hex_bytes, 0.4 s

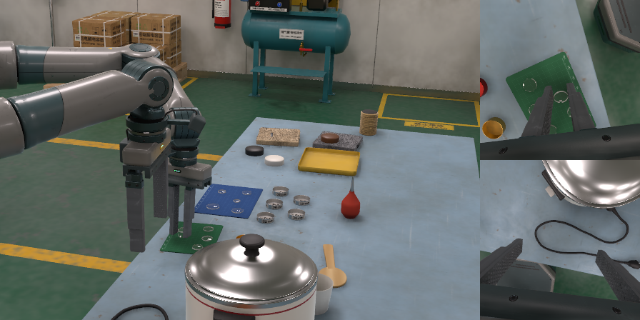R -148 542 1120, 0 100 0, -17 0 -99, 128. L -125 729 1491, -4 100 -8, -91 0 42, 25. Camera 757, 1 35 94, 100 -2 0

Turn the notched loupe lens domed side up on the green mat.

8008008008008008000007EE7FB83380445E805D12
